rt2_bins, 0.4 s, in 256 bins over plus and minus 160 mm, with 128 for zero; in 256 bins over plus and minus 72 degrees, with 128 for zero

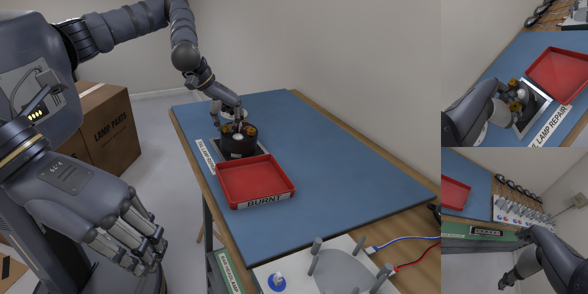R 430 -261 208, 0 0 -100, 100 0 0, 96, tips 15 -12 123, 21 106 124, 4 106 125, -13 107 122, -28 104 102. L 502 196 105, 0 -1 -100, -98 -21 0, 16, tips 15 -31 124, 24 -61 125, 6 -62 125, -10 -42 56, -22 -41 51. Base. Camera 595 -430 497, -14 79 -59, 98 18 1

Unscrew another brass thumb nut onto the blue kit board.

0 128 128 128 128 128 128 0 128 128 128 128 128 128 128 128 128 128 128 128 128 128 128 128 128 128 128 128 211 251 128 128 128 128 128 128 128 128 128 128 128 128 128 128 128 128 128 128
